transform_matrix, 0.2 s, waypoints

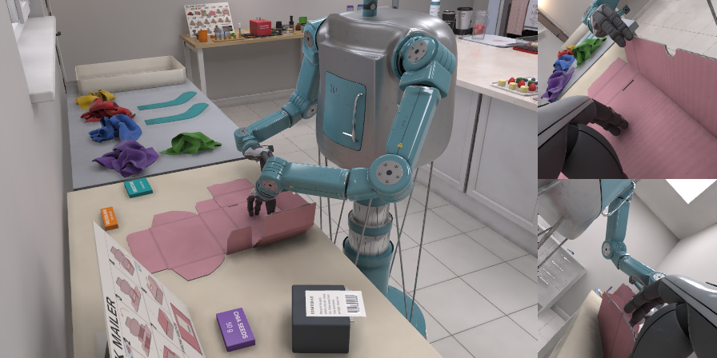R 302 -127 49, 7 71 -70, 7 70 71, 78, tips 15 0 124, 21 93 126, 4 93 125. L 411 40 16, 2 -2 -100, 0 100 -2, 96, tips 15 10 123, 21 -103 125, 4 -105 125. Base. Camera 890 1106 718, -38 -81 -44, -90 44 -3
right matrix: -0.996 0.067 0.066 0.302 0.094 0.701 0.707 -0.127 0.002 0.710 -0.704 0.049; gripper: 0.078; thumb: 0.015 0.000 0.124; index: 0.021 0.093 0.126; middle: 0.004 0.093 0.125
left matrix: -1.000 0.004 0.022 0.411 0.004 1.000 -0.020 0.040 -0.022 -0.020 -1.000 0.016; gripper: 0.096; thumb: 0.015 0.010 0.123; index: 0.021 -0.103 0.125; middle: 0.004 -0.105 0.125
base: 0.000 0.000 0.000

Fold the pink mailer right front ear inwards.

right matrix: -0.996 0.069 0.065 0.308 0.094 0.701 0.707 -0.128 0.003 0.710 -0.704 0.051
left matrix: -1.000 0.008 0.000 0.407 0.008 0.999 0.048 0.044 0.001 0.048 -0.999 -0.001; thumb: 0.016 0.009 0.124; middle: 0.004 -0.102 0.128
